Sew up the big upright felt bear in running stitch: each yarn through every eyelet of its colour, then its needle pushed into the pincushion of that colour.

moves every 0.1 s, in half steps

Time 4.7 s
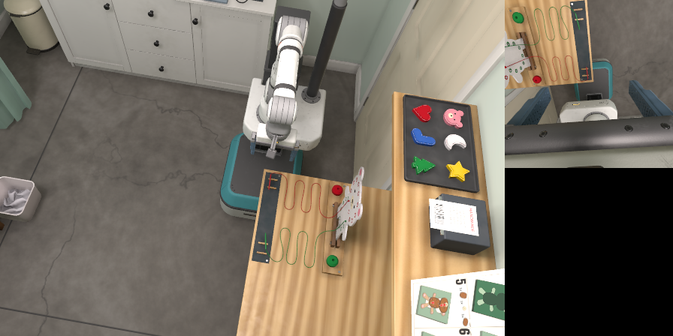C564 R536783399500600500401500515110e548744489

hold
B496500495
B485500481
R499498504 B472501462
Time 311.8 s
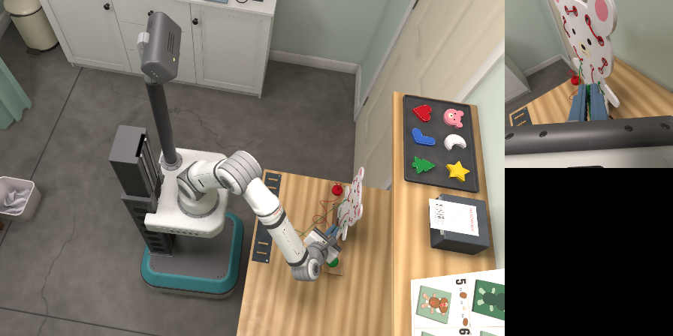C564 R598840361558539572576508435005e512757367

R573594459517522468500
R559592465512520474500
R543588476509514482500
R523580487505508489500
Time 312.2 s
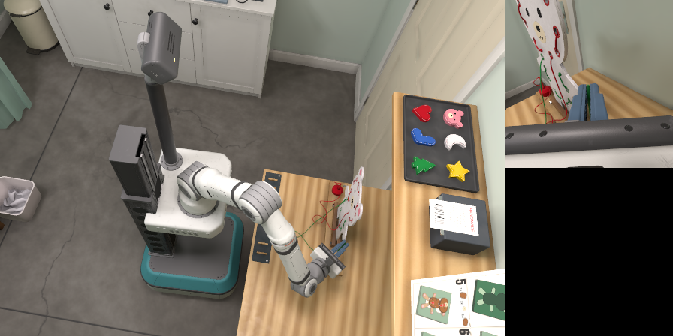C564 R610859354572520567568501427005e526773353

R512572493502506494500
R505566496
R501560498
R500546500
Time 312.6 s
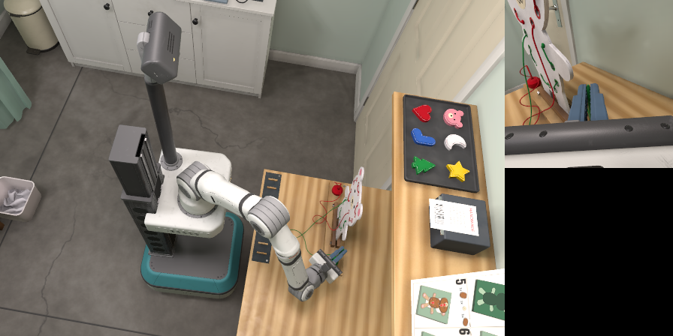C564 R612873353574517565566500425005e533783347

R497530501
R497514501
hold
hold
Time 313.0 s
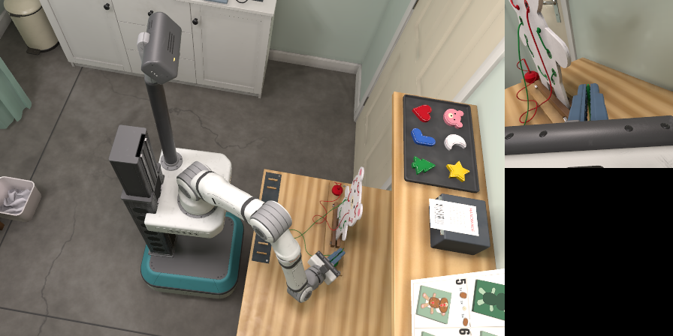C564 R611878353574517565566500425005e534786346

hold
hold
R502508501500498500506
R501516503
R500524500
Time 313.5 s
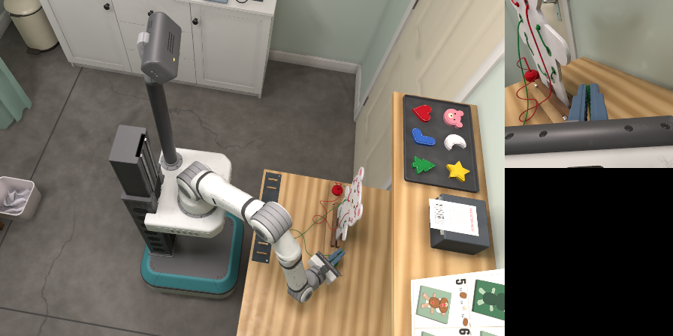C564 R612879353573517566567500425005e535788345

R495526497499500502500
R489524491496500507500
R486518488491500511500
R486516488491500511500
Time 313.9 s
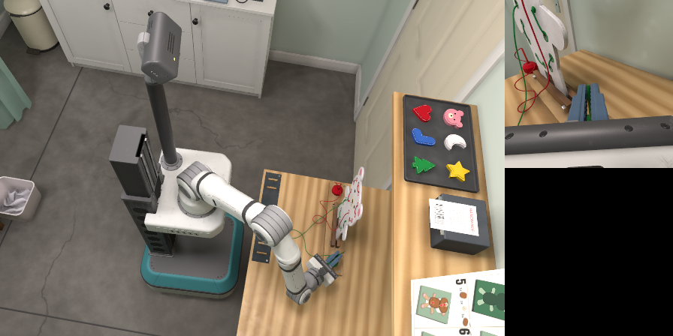C564 R610884352573522565567500425006e535789344

R489520491492500509500
R494522494
R497518498
R498512499
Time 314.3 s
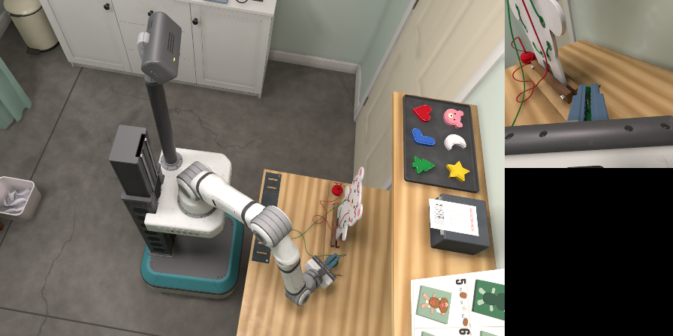C564 R609887351572526564567500426005e535790343

R498508499
hold
hold
R500500500500500500500
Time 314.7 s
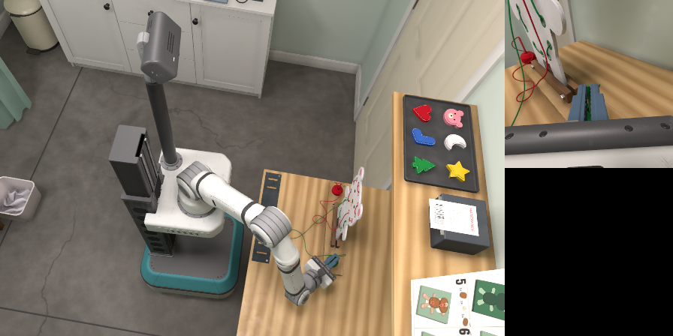C564 R608888351572526564567500426005e535790343

hold
hold
hold
R501500498500500500517
hold
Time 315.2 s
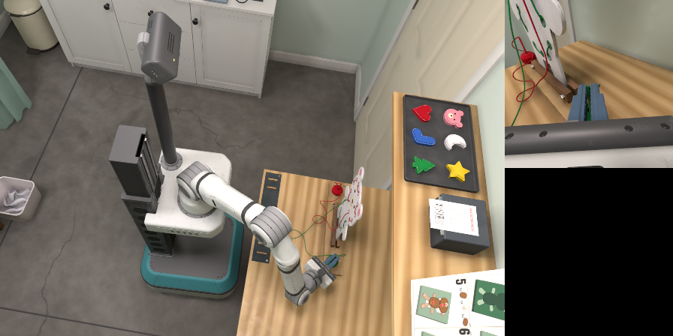C564 R608888351572526565567500426005e535790343

hold
hold
hold
R499500502
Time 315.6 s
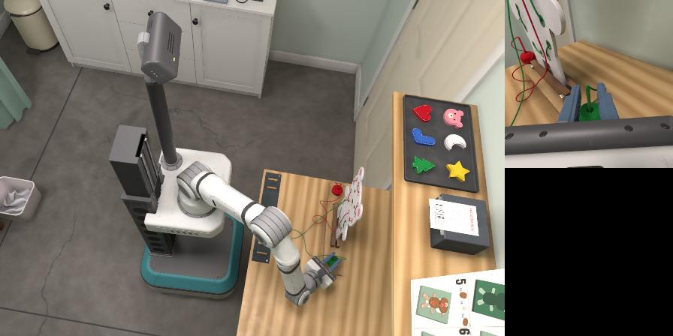C564 R609888350572526564567500426022e535790343

R497500501
R492500494499500502500
R481498485
R469492474499502502500
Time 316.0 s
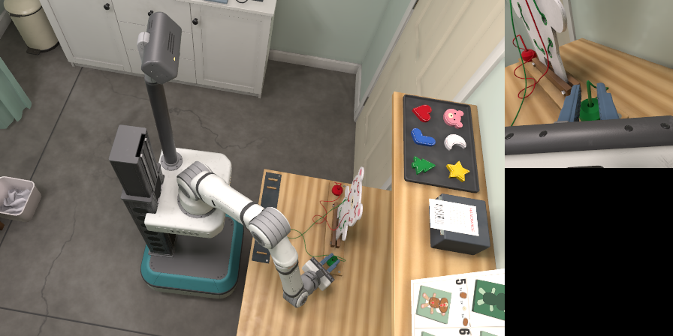C564 R606888348572527564567500425022e533790342

R462484467499502502540
R457474464500500500540
R454464465500498500540
R452446468500498500540
